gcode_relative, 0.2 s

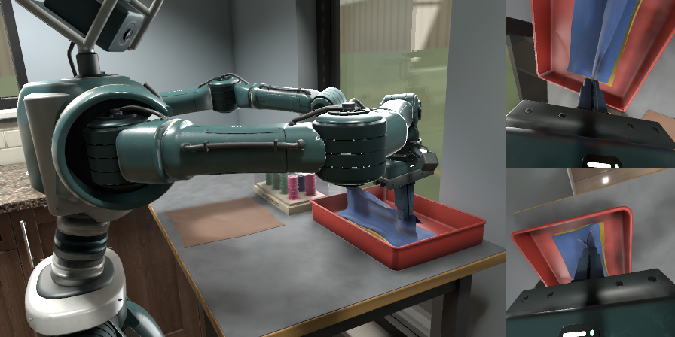R 564 -236 86, 11 1 -99, -99 -2 -11, 2. L 572 -48 95, 31 1 -95, -95 -2 -31, 2. Base. Camera 10 -812 406, 36 89 -27, 92 -39 -6

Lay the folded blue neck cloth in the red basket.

T1 G91 G1 X11.2 Y0.2 Z-10.2 A0.2 B1.1 C0.0 S0.0
T2 G91 G1 X11.6 Y0.1 Z-10.6 A0.0 B0.0 C0.0 S0.0
